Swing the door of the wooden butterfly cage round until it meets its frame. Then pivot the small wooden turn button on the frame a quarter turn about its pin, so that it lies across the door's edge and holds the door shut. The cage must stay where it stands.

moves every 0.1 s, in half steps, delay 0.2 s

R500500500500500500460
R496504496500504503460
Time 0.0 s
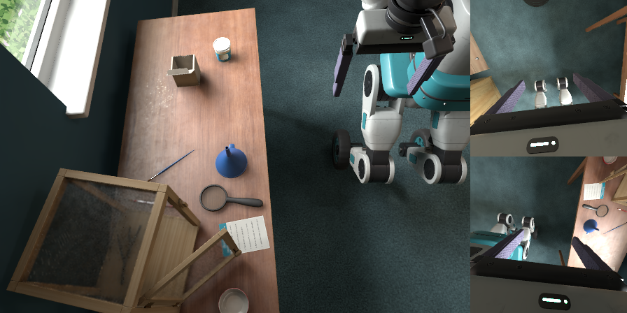C565 R554633345500600500400500504128e530589413 L636648299500600500400500504128e700593335

R489510489500508508460e499498490
R479518482500514514460e497500480
R469524472499520518460e503494477
R460528464496522524460e508486477
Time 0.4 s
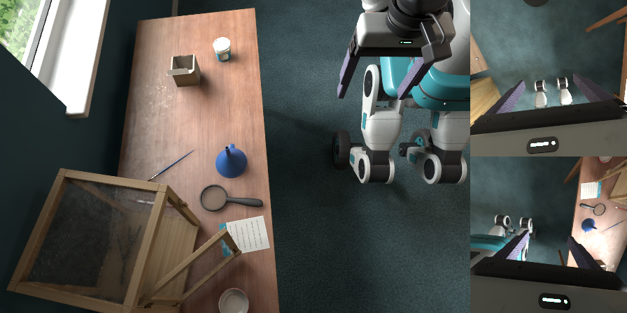C565 R552634344496600500400496508092e531589412 L636648299500600500400500504128e700593335

R456530459495524525473e503492469
R452534455492526526500e500496466
R447536448489524526500e501496467
R446532447487522527500e495502462
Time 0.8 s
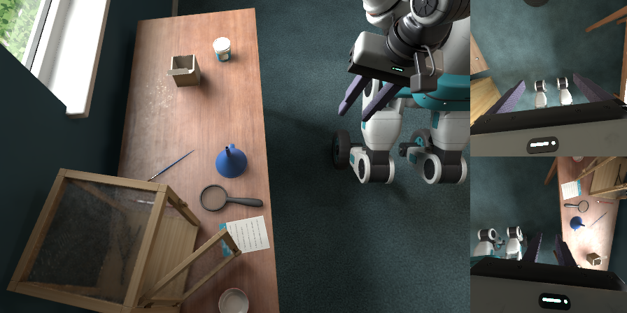C565 R544641336479598500406479526036e531587406 L636648299500600500400500504128e700593335

R443532447485524527500e495502462
R442534445482524524500e495506462
R443534444482522524500e493510459
R442532442482520524500e488516455
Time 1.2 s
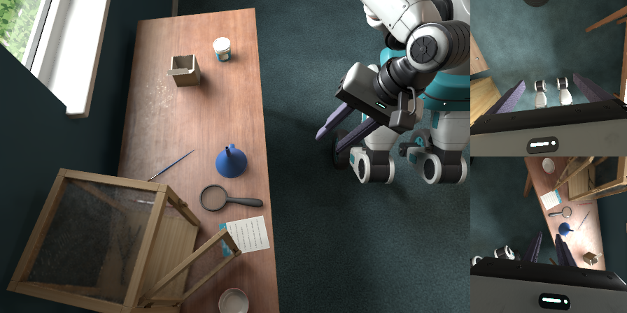C565 R530649322457590496419464547036e531587395 L636648298500600500400500504128e700593335

R442532442480522523500e488518452
R442532445478522523500e495514453
R442530445478522523500e494520452
R442528445479522521500e495522448
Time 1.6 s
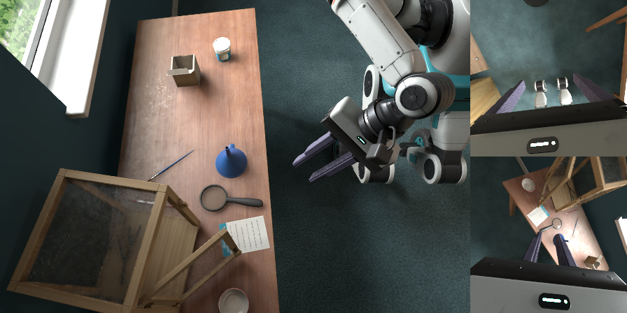C565 R519656312443582493433460563036e529590387 L636648298500600500400500504128e700593335

R442530445479522521500e500522446
R443528447479522521500e500528443
R446528449478522520500e498534442
R446528452478522520500e498538442
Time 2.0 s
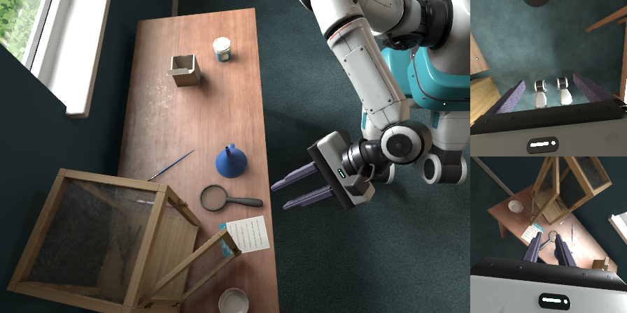C565 R506662300429570492452461579036e529594375 L636648298500600500400500504128e700593335

R447526454479522521500e507536442
R452524458480522520500e509538442
R457522464482520519500e508542446
R464518471483520517500e512536453
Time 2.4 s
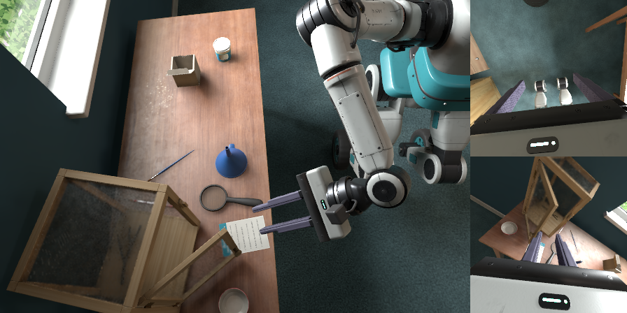C565 R495668290418558495472469591036e529602362 L636648298500600500400500504128e700593335

R470516476486516514500
R477512480490512513500
R480510486493510510500
R487508490494508506500
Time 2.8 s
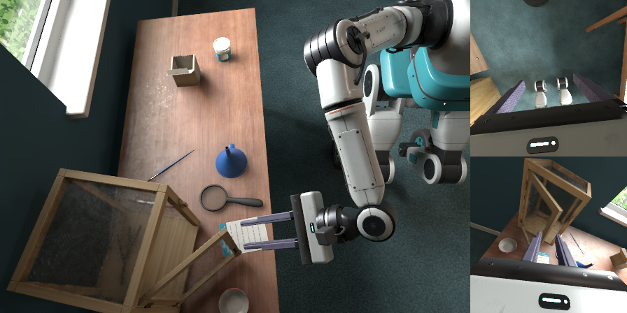C565 R487673283412547502490478597036e534610349 L636648298500600500400500504128e700593335

R491504494496506504500
R496502496
R499500499
hold
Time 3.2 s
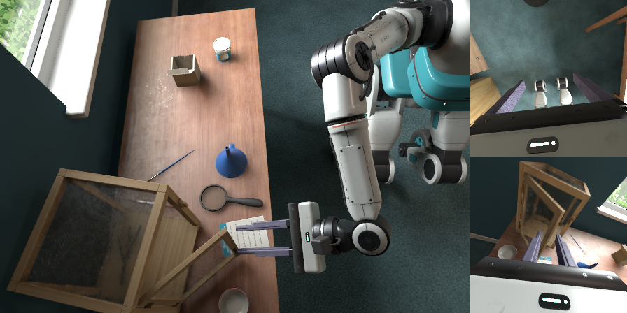C565 R485674282410543505496480598036e535613346 L636648298500600500400500504128e700593335

hold
R496502501
R483506509
R469510517499502501500
